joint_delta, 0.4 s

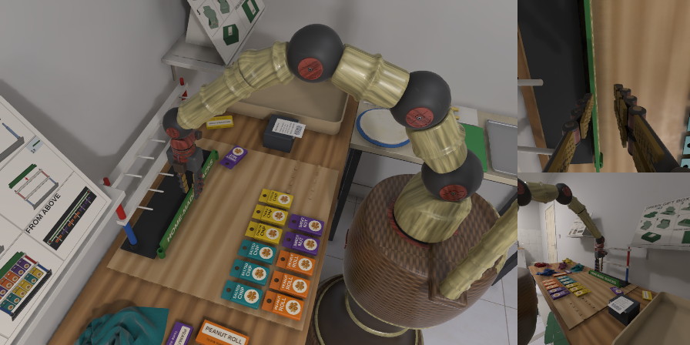R joints -1 36 27 71 0 46 -87, 708 15 891, -1 0 -100, -100 3 1, 31. Torso joints 255. Base. Camera 321 667 1832, 16 -63 -76, -96 -28 2

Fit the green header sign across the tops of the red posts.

R516550498462501485489497
